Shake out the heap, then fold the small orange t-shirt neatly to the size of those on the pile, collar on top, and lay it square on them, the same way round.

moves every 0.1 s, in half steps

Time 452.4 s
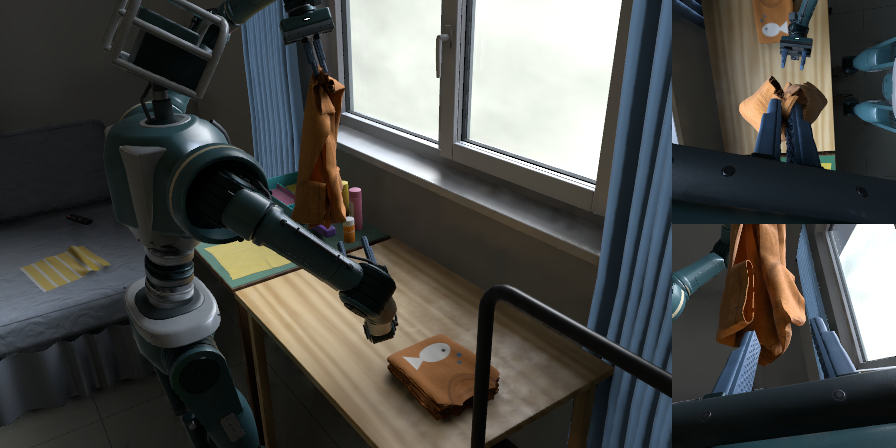C525 R497664577476430568595499532050e502647490 L485567593525593472405518476007e416548647

R493508538513498507500e472544539 L496486492494478506500e489484490
R494508534511498504500e470540536 L496488492494480504500
R496506530508498503500e477530534 L498490493495482502500
R494506528508498503500e480524533 L499490496495484502500
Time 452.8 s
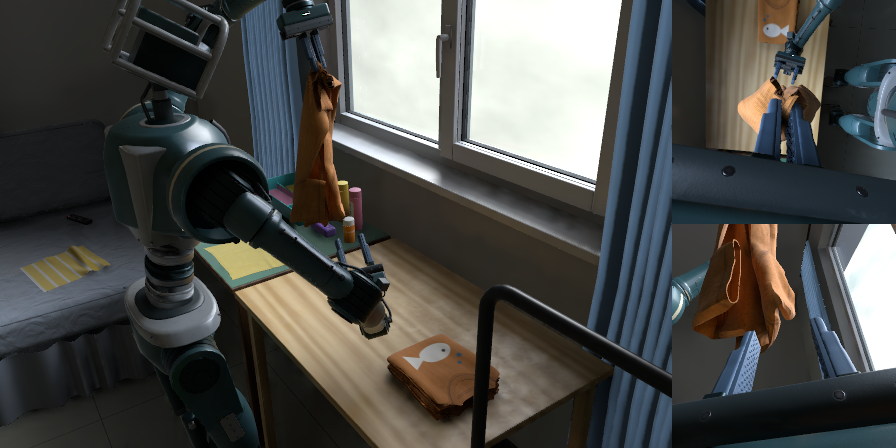C525 R496666585478424561594500534050e497655499 L485564592526593472409514461007e415546645

R496504522508498503500 L499492496497488503500
R496502518 L499494497497490503500
R499500510502500501500
L500498500
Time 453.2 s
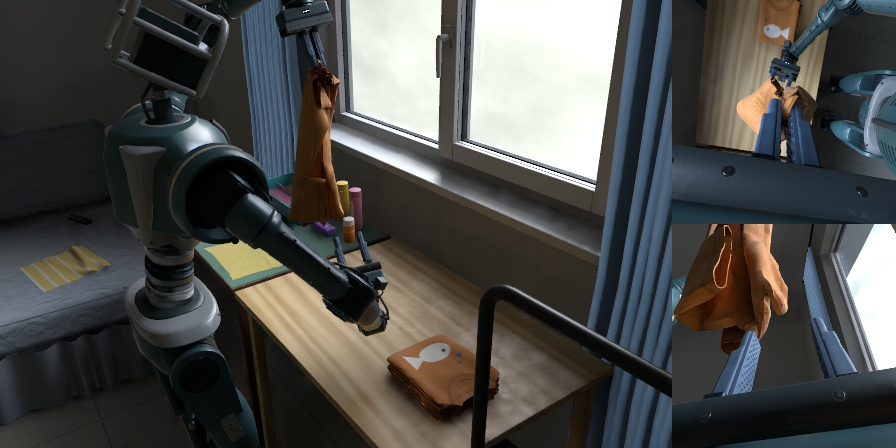C525 R495667588478421558594500535050e494658504 L484563591526592472412511454007e414545644

hold
hold
hold
hold
